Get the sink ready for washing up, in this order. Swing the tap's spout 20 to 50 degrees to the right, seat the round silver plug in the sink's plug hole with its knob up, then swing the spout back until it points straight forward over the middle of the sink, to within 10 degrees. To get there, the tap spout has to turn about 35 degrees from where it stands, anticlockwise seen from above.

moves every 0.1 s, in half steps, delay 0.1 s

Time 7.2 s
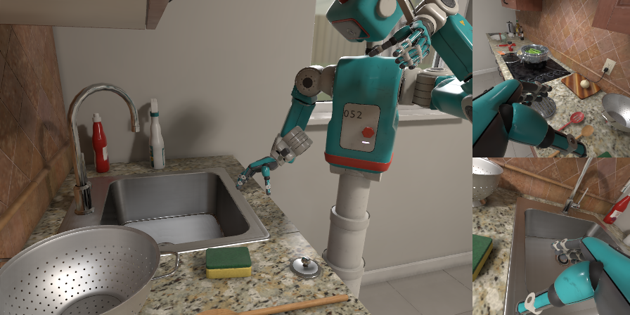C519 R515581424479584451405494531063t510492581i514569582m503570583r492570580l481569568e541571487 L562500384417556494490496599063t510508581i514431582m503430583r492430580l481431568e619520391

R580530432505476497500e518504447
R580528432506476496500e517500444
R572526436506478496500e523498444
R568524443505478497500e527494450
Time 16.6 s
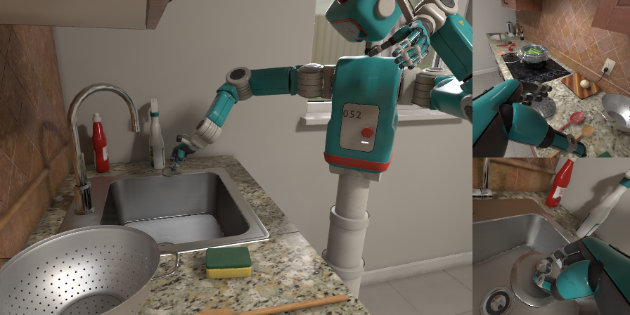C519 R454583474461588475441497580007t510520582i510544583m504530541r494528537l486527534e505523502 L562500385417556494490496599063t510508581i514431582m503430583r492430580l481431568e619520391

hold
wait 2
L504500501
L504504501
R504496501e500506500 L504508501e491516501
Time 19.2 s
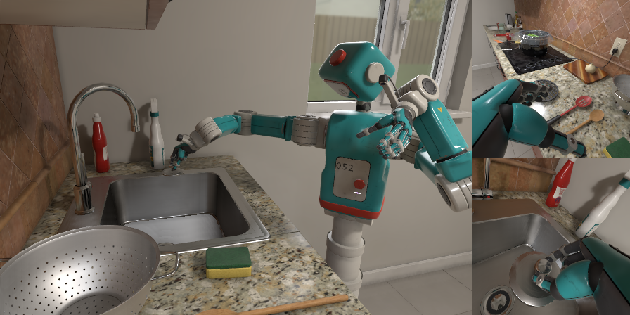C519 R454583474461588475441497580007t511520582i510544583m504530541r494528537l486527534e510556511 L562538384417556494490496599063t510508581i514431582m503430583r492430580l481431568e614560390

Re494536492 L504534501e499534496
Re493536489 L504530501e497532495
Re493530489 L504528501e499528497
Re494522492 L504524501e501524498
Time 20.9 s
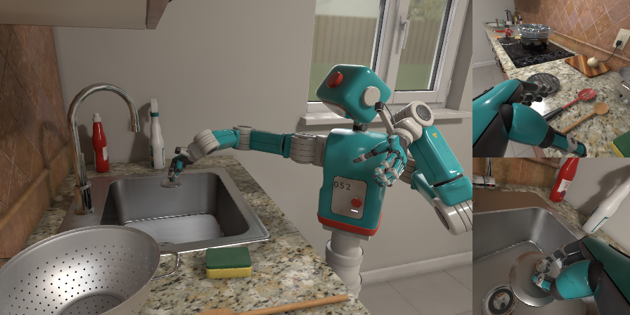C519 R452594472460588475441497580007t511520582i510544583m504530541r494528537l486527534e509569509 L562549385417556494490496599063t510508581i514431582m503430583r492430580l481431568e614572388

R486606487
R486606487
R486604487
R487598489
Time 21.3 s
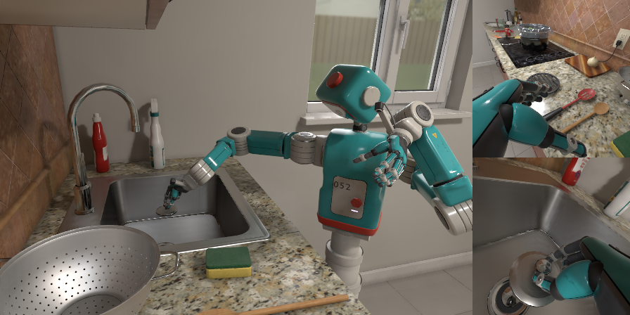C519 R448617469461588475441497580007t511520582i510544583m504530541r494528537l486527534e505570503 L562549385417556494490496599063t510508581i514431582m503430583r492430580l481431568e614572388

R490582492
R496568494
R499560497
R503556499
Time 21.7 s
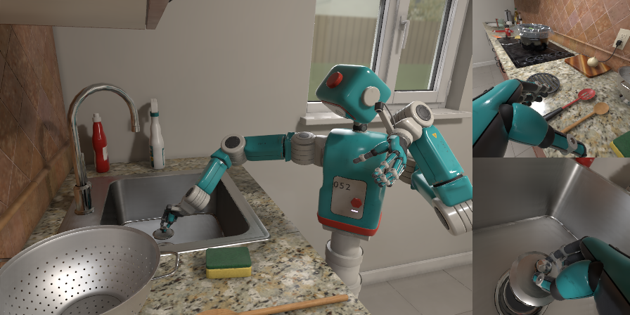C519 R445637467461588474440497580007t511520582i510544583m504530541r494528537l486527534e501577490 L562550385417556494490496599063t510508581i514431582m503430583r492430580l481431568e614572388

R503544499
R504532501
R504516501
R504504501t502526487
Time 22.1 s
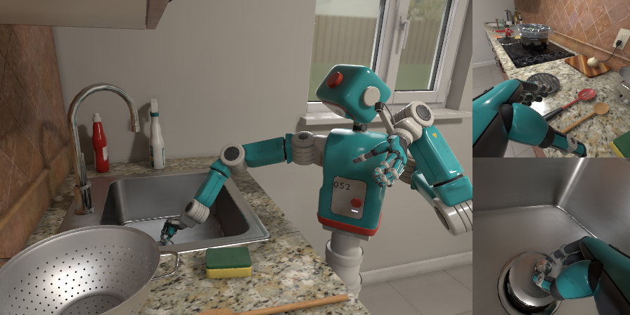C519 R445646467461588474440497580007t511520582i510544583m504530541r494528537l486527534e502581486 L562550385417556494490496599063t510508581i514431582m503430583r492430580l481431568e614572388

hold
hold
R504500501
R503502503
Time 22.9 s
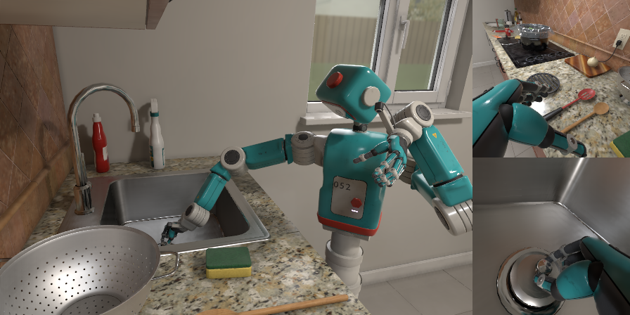C519 R445648467461588474441497580007t509520582i510544583m504530541r494528537l486527534e502582485 L562550385417556494490496599063t510508581i514431582m503430583r492430580l481431568e614572388

R504508501
R504508501t504525488
R502496501
hold
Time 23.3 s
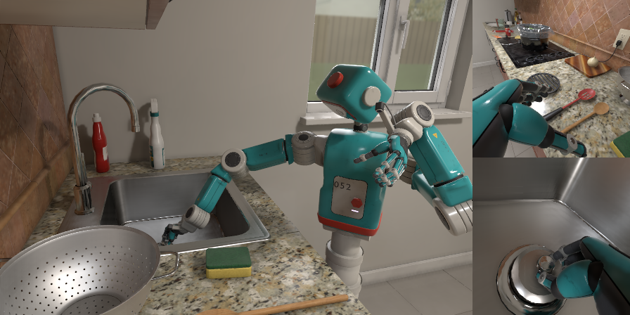C519 R445650467461588474441497580000t509525581i511539582m504530541r494528537l486527534e502584483 L562550385417556494490496599063t510508581i514431582m503430583r492430580l481431568e614572388

R504492501
hold
hold
hold
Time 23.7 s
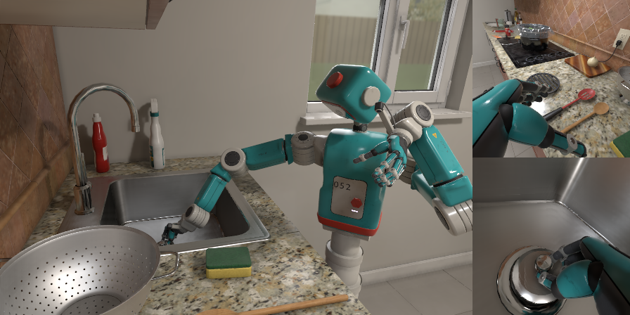C519 R445648467461588474441497580000t510525581i511539582m504530541r494528537l486527534e502583484 L562550385417556494490496599063t510508581i514431582m503430583r492430580l481431568e614572388

Rt502511496i502488496
Rt500499500i500499500
Rt500498500i500502500
Rt499495500i499504500
Rt499489501i499509501m500500502r500500501l500500501
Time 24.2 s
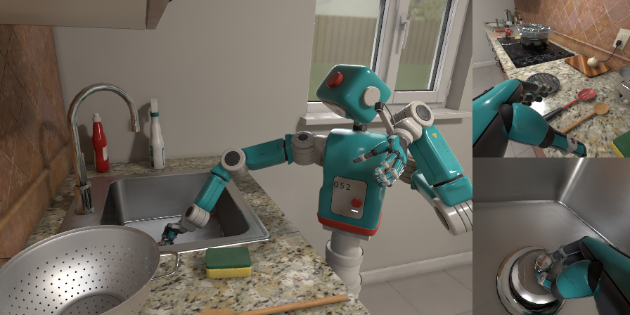C519 R445648467461588474441497580001t510524580i511540582m504530541r494528537l486527534e502583484 L562550385417556494490496599063t510508581i514431582m503430583r492430580l481431568e614572388

Rt500486502i499512501m500499504r500498502l500499502
Rt501486502i499513501m500499505r500499504
Rt501495501i499512501m500499505r500499503l500499503
Ri499511500m500500504
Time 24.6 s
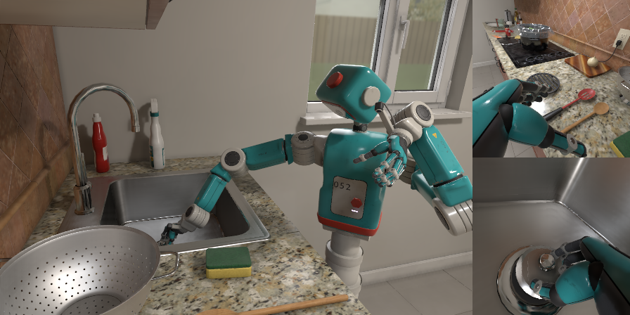C519 R445648467461588474441497580017t510512582i511548582m504529545r494527539l485526535e502583484 L562550385417556494490496599063t510508581i514431582m503430583r492430580l481431568e614572388

Rt500502500i499508500r500500503l501500503
R504492501t499500500i499507500
R504480501t500499500i500499500m500500501
R506460502t500496500
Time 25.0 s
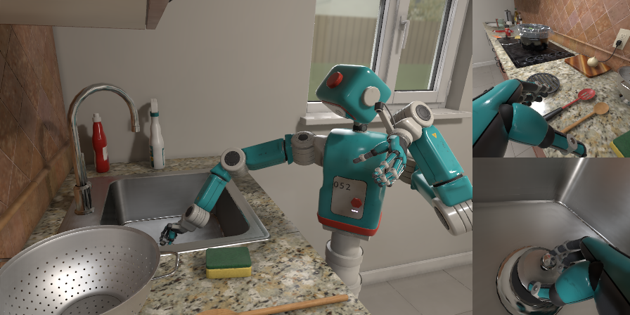C519 R445648467461588474441497580023t510511582i509559582m504529548r494526542l486526539e502583484 L562550385417556494490496599063t510508581i514431582m503430583r492430580l481431568e614572388

R513438506i501496500
R521420513t500494500i500501500
R532410519
R537410523t500494500i500504500
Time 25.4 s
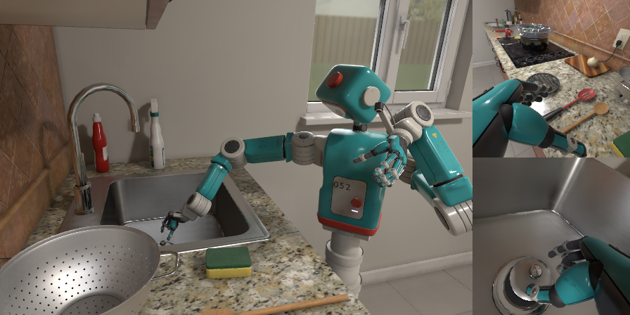C519 R447637468461588475441497580026t510507582i510557582m504528549r494527543l486526539e502576493 L562550385417556494490496599063t510508581i514431582m503430583r492430580l481431568e614572388

R535418522
R528434518t500496500i500503500
R520456511
R513476506
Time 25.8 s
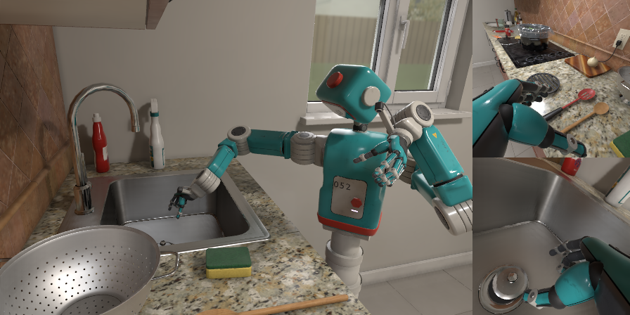C519 R453620472461588474441497580033t510501582i510561582m504528549r494527543l486526539e507569506 L562549385417556494490496599063t510508581i514431582m503430583r492430580l481431568e614572388

hold
R504496501
hold
hold
R498508499i500498500
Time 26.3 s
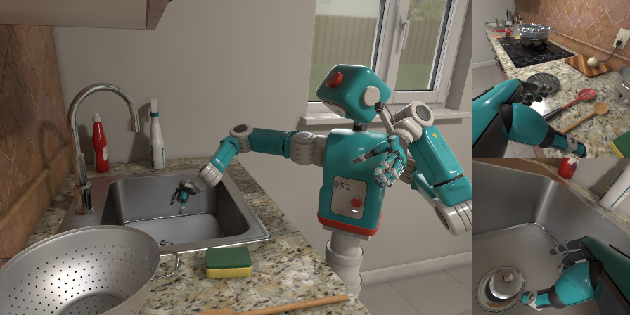C519 R455617473461588475441497580035t510500582i510562582m504528549r494527543l486526539e508569508 L562550385417556494490496599063t510508581i514431582m503430583r492430580l481431568e614572388

R494522498t500503500
R487542495t500507501i500492501
R480558495t500503500i500496500
R477570494t500499500i500498500
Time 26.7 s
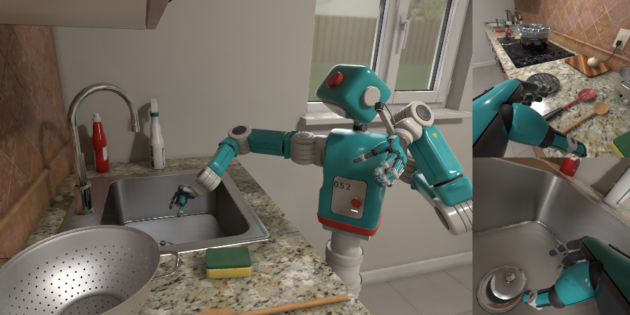C519 R452624472461588474441497580029t510504583i510557583m504528549r494527543l486526539e505571503 L562550385417556494490496599063t510508581i514431582m503430583r492430580l481431568e614572388

R477572494t500505500i501493500m500500499
R479566495t500502499i500499500m500501500
R482556496i500498500m500501500
R489542496t500502500m500500501
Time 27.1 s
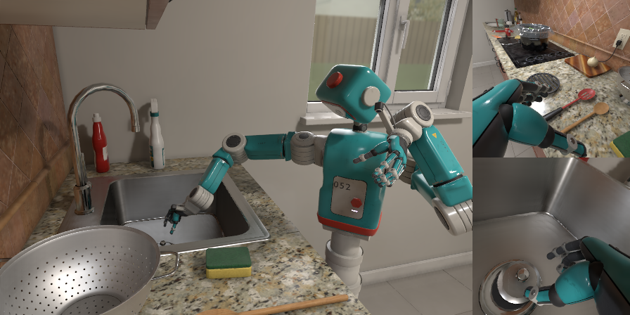C519 R447637471461588474441497580024t510506583i510552583m504529549r494527543l486526539e503575495 L562550384417556494490496599063t510508581i514431582m503430583r492430580l481431568e614572388

R492528497t500504500i500493499m500499500
R495522496t500503500i500499500
R495520496t501509499i501492499m500500499e498518468
R495518496t500501500i500501500e500516468
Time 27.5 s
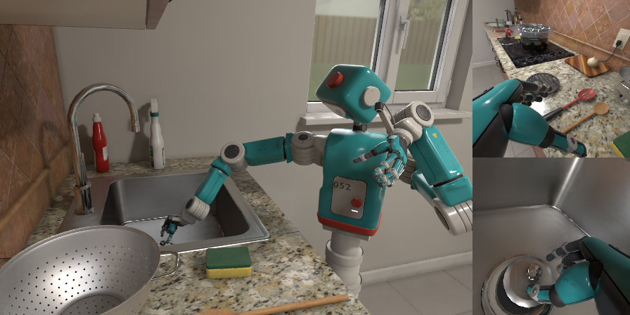C519 R445645470461588474441497580020t510509582i510550582m504528549r494527543l486526539e502580489 L562550385417556494490496599063t510508581i514431582m503430583r492430580l481431568e614572388

R497514497t500501500i500501500
R501508498m500500501
hold
hold
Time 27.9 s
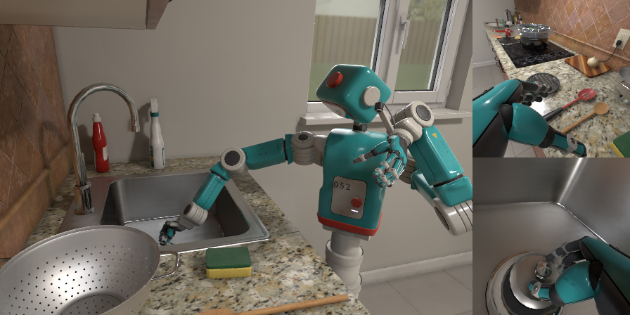C519 R443648469461588474441497580018t510511582i510550583m504529548r494527543l486526539e502583485 L562550384417556494490496599063t510508581i514431582m503430583r492430580l481431568e614572388

Rt500505500i500496500
hold
Rt500505500i500495500
Rt500504500i500496500
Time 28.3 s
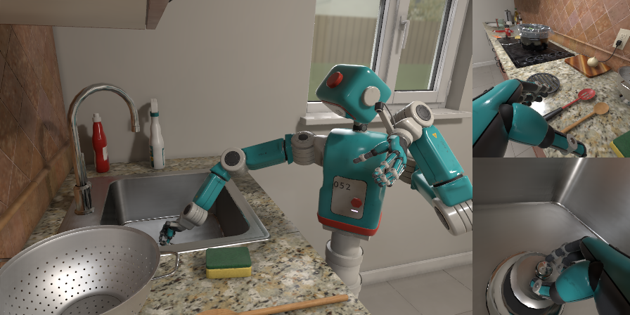C519 R443648469461588474441497580013t510515582i510548583m504529549r494527543l486526539e502583484 L562550385417556494490496599063t510508581i514431582m503430583r492430580l481431568e614572388

Rt500504500i500496500
Rt500504500i500496500
Rt500501500i500499500
Rt501511497i502489497m500500499
Rt502520492i503480492m500500498r500500498l500500498
Rt503526488i504475488
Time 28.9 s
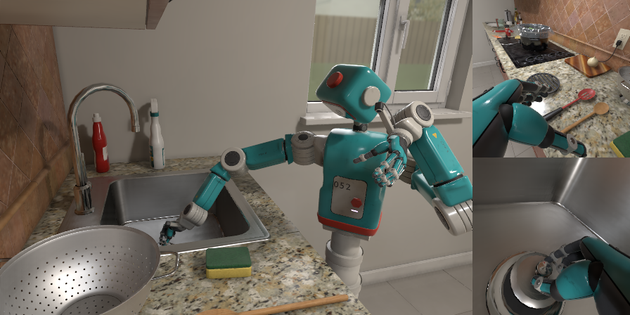C519 R443648469461588474441497580009t510517582i510545583m504529549r494527543l486526539e502583485 L562550385417556494490496599063t510508581i514431582m503430583r492430580l481431568e614572388

R504496501m500500498
R504488499i502475487m500500498r500500498l500500498
R505480497m500500498
R509484492i504475487m500500498r500500498
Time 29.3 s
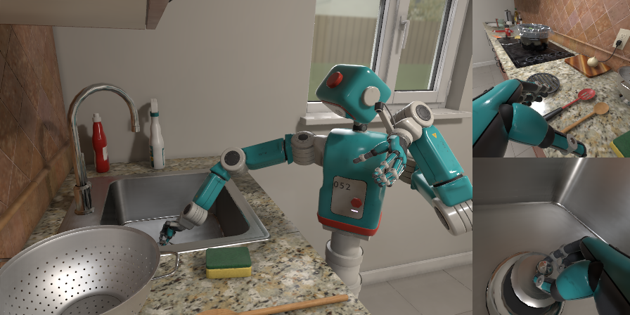C519 R443647469461588475441497580007t510520582i511544583m504529547r494527541l486526537e502582485 L562550385417556494490496599063t510508581i514431582m503430583r492430580l481431568e614572388

R513490487
R512494489m500500498r500500498l500500498
hold
hold
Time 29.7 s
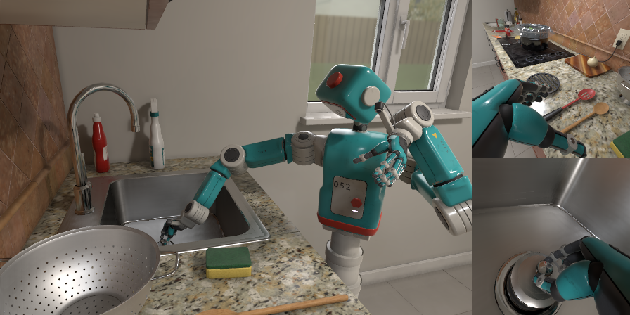C519 R445645467461588475441497580007t510520582i510544583m504529545r494527539l486526535e502581486 L562550385417556494490496599063t510508581i514431582m503430583r492430580l481431568e614572388

Rt504524488m500500498r499501499l500501499
hold
R502500501
R503504497
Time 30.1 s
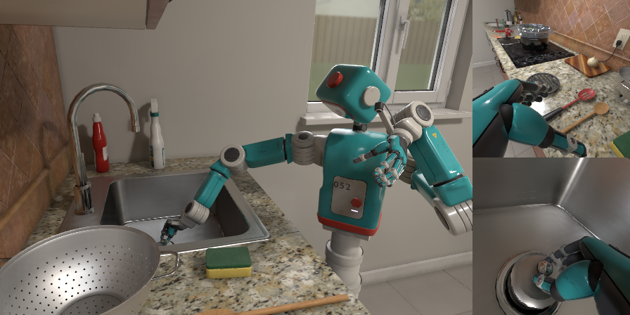C519 R445645467461588475441497580007t511520582i510544583m504529542r493527537l486527534e502581486 L562550385417556494490496599063t510508581i514431582m503430583r492430580l481431568e614572388

R503506497
R503508499
R502508501
R504506501
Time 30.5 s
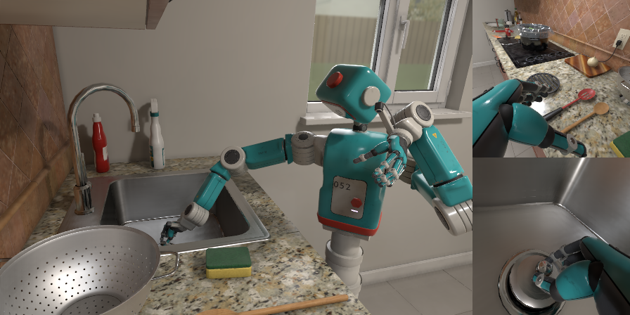C519 R444647467461588474440497580007t511520582i510544583m504529542r493527537l486527534e502582484 L562550385417556494490496599063t510508581i514431582m503430583r492430580l481431568e614572388

R504506501
R504506501
R504498501
hold
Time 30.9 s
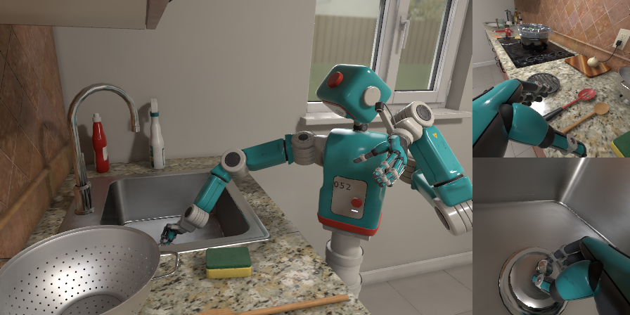C519 R444649467460588475441497580007t512519582i510543582m504529542r493527537l486527534e502583483 L562550385417556494490496599063t510508581i514431582m503430583r492430580l481431568e614572388

hold
Rt501525488i504476488m500501499r500501500
hold
hold
Rt501524490i504477489
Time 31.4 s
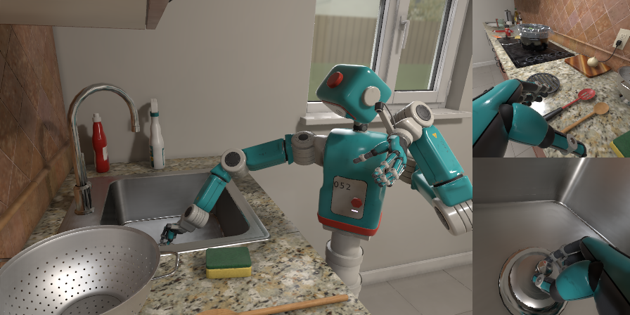C519 R444648467461588475441497580008t511519582i510543582m504530541r493528537l486527534e502583483 L562550385417556494490496599063t510508581i514431582m503430583r492430580l481431568e614572388

Rt500512496i501488496
Rt500499500i500501500
Rt500498500i501502500
Rt500496500i501504500
Rt499490500i500509500m500499502r500499502l500500501
Rt499490500i500510500m500500504r500499503l500499502
Rt499494500i499505500m500500504r500499502l500499504
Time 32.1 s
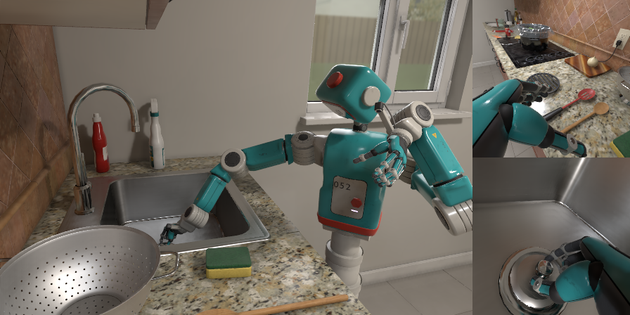C519 R444649467461588475441497580014t511514582i511548582m504529541r493528538l486527534e502583483 L562550385417556494490496599063t510508581i514431582m503430583r492430580l481431568e614572388

Rm500500504r500498503
Rm500500504
hold
Rm500500502r500500501l500500501
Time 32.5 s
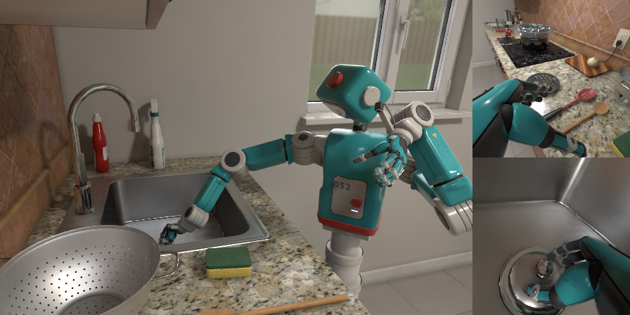C519 R444649467461588474441497580023t510508582i510553582m504529546r493526541l485526537e502583483 L562550385417556494490496599063t510508581i514431582m503430583r492430580l481431568e614572388

Rm500500501
hold
Rr500501502l501500501
hold
R504494501t500499500i500501500r500501501
R504484501
R506470502t500497500i500504500
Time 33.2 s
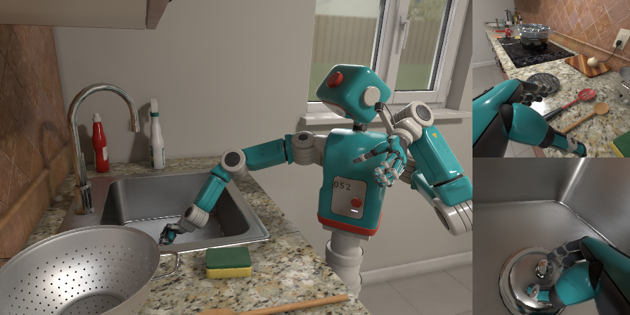C519 R444648467461588475441497580023t510508582i510553582m504529549r493526544l486526539e502583484 L562550385417556494490496599063t510508581i514431582m503430583r492430580l481431568e614572388

R511448506
R518428510t500495500i500505500
R528414518
R535408522t500495500i500504500
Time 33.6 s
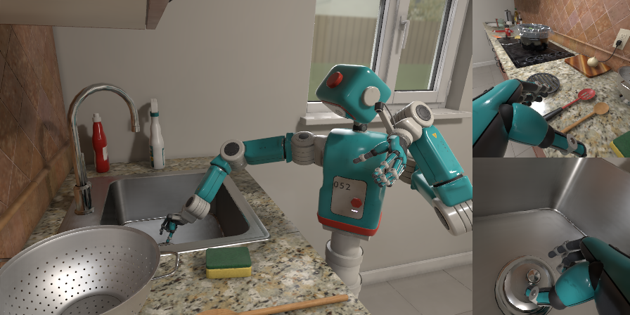C519 R446639467461588475441497580028t510505582i510557583m504529549r493527543l486526539e502577491 L562550385417556494490496599063t510508581i514431582m503430583r492430580l481431568e614572388

R535414522t500497500
R532426519t500497500i500502500
R523448512
R516468508
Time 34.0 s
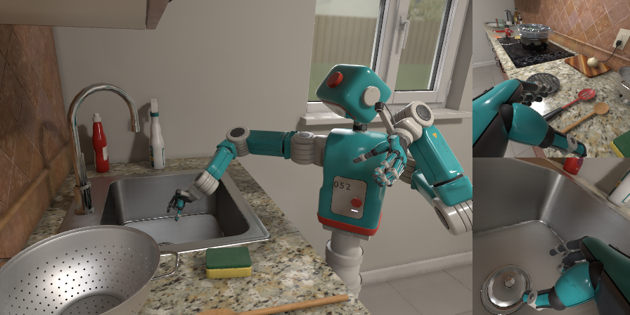C519 R452621472461588475441497580034t510501582i510561583m504529549r493527543l486526539e506570505 L562550385417556494490496599063t510508581i514431582m503430583r492430580l481431568e614572388

R509484505
hold
R502498501
hold
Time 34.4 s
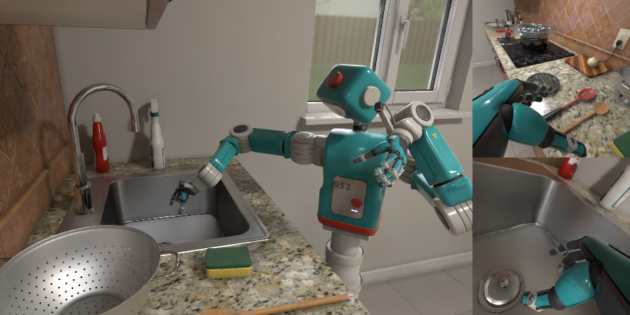C519 R454617473461588475441497580036t510499582i510561583m504529549r493527543l486526539e508569508 L562550385417556494490496599063t510508581i514431582m503430583r492430580l481431568e614572388

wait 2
Ri500501500
Rt500499500i501502500m500500504r500500501
Rt500497500i502504500m499504517r500499509l501498505
Rt500495500i503506500m498520530r499510529l500501519
Rt500494499i503506499m498537529r497527536l498517531
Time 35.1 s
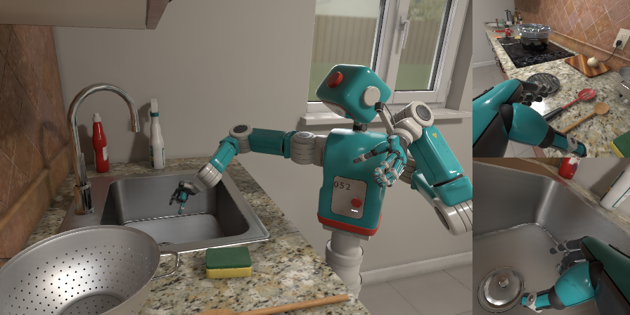C519 R454617473461588475441497580039t510498582i511564583m504530559r493525548l487525542e508569508 L562550385417556494490496599063t510508581i514431582m503430583r492430580l481431568e614572388

Rm498533517r498543527l494539525
Rm501525505r500532511l495539512
Rr501518500l497528498
Ri501503499r501508498
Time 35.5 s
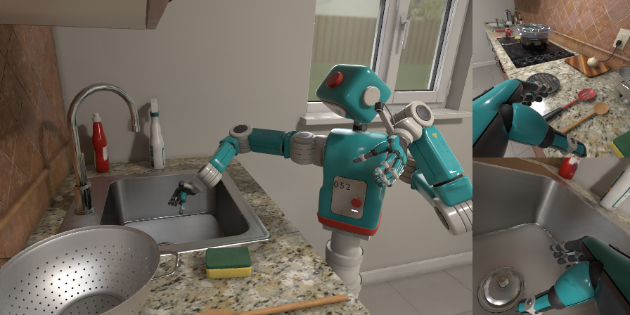C519 R454617473461588475441497580063t510493581i513567583m502567583r492564582l481561571e508569508 L562550385417556494490496599063t510508581i514431582m503430583r492430580l481431568e614572388

Rl500505497
R502496501
R500484506497502501500
R495468513496502505500
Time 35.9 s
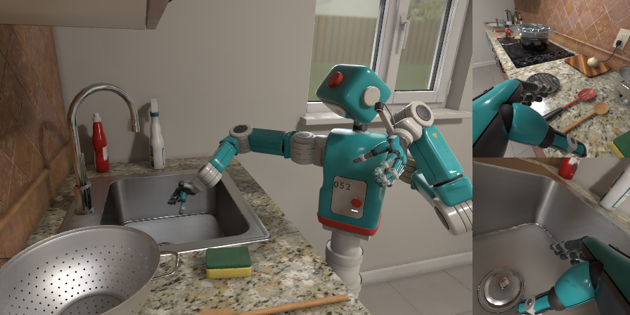C519 R454617473461588474441497580063t510493581i514568583m503570583r492570580l482567569e508569508 L562550385417556494490496599063t510508581i514431582m503430583r492430580l481431568e614572388

R488444521493502508500
R481422530492502512500
R477406537489502513500e518500527
R474398538489502515500
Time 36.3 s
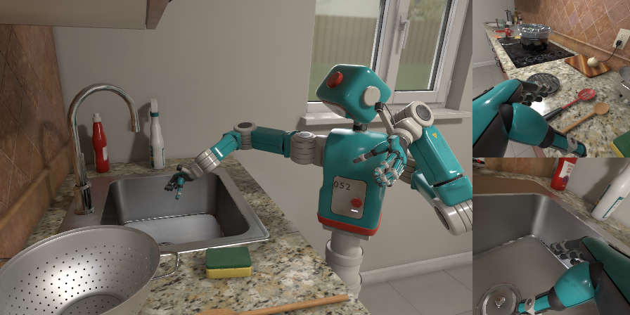C519 R450604478455584471442497581063t510493581i514569582m503570583r492570580l482567568e511567512 L562550385417556494490496599063t510508581i514431582m503430583r492430580l481431568e614572388

R474398538488502517500
R474398538489502515500
R474396540487502514500
R474396540487502514500
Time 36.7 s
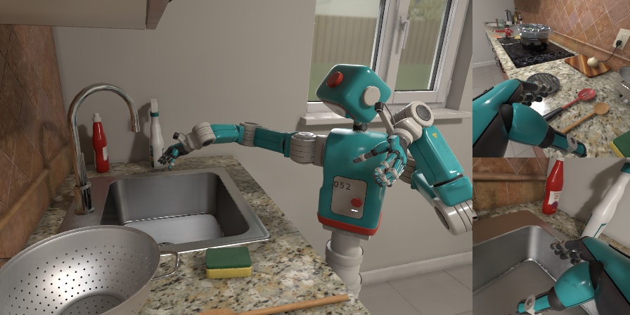C519 R444582485446576464443498582063t510493581i514569582m503570583r492570580l481568568e514567516 L562550385417556494490496599063t510508581i514431582m503430583r492430580l481431568e614572388

R474396538488502517500
R473398535488502517500
R469406528489502515500
R463420515492502512500
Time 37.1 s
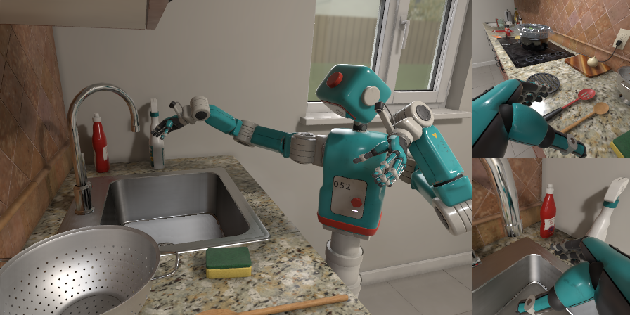C519 R438561493437566459445500583063t510492581i514569582m503570583r492570580l481568568e512566514 L562550385417556494490496599063t510508581i514431582m503430583r492430580l481431568e614572388

R456446493495502509500
R452472473
R460488457
R478496448499500502500
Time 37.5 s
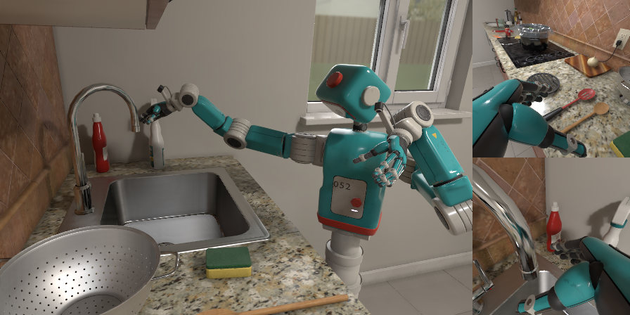C519 R428551490434562457445500584063t510492581i514569582m503570583r492570580l481568568e504563500 L562550384417556494490496599063t510508581i514431582m503430583r492430580l481431568e614572388

R513496443
R541498442
R553500438
R552500435i500499500
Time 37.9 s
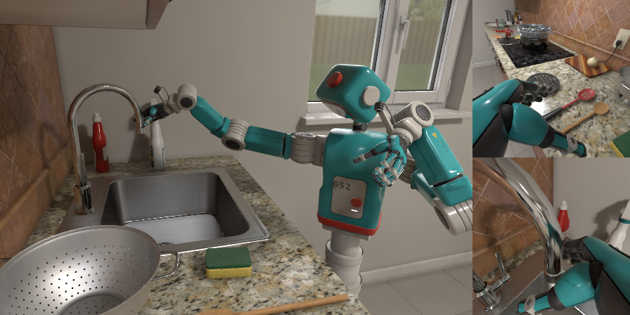C519 R430551479434561457445500584063t510492581i514570582m503570583r492570580l481568568e502563495 L562549385417556494490497599063t510508581i514431582m503430583r492430580l481431568e614572388

R544500433
R536500436
R527500450i501500500
R521498469i501501500
